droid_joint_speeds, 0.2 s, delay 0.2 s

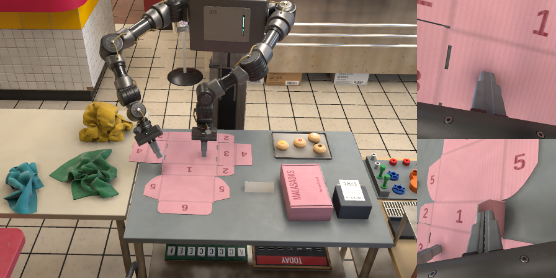R joints 79 40 -117 80 -12 4 -62, 658 -228 857, 45 53 -71, 35 -84 -41, 0. L joints 78 -14 -118 61 -60 -13 -8, 553 -50 797, 27 2 -96, 8 -100 0, 0. Torso joints 781. Camera 2071 163 2092, -78 -10 -62, -13 99 0

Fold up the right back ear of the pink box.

[-0.11, -0.15, 0.02, -0.04, -0.01, -0.24, 0.02, 0.95, -0.01, 0.01, 0.00, -0.01, 0.01, 0.01, -0.01, 1.00, 0.002]
